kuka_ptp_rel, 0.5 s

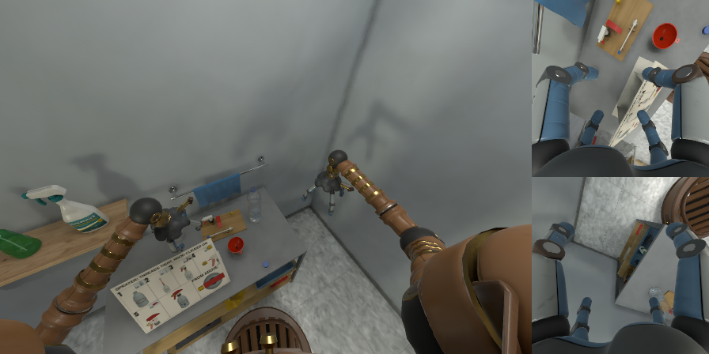R joints 65 49 -81 92 48 -98 -70, 663 -414 289, 0 0 -100, 0 100 0, 195, tips 0 -110 179, 109 0 179, 0 109 179, -109 0 179. L joints 87 44 -102 134 38 -102 130, 518 302 370, 26 0 -97, 0 -100 0, 109, tips 0 64 179, 64 0 179, 0 -65 179, -65 0 179. Torso joints 636. Base. Camera 114 -11 1100, 67 -10 -73, -14 -99 0

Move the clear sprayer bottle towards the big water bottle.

R: PTP_REL {A1 0.10, A2 0.00, A3 0.03, A4 0.30, A5 0.03, A6 -0.20, A7 0.11}
L: PTP_REL {A1 0.01, A2 -0.04, A3 0.18, A4 0.13, A5 0.08, A6 -0.19, A7 -0.06}
L: GRIP(109.3)
SET_torso({t1 -37.5})
SET_base({forward 0.4, left -0.3, turn_left 0.00})
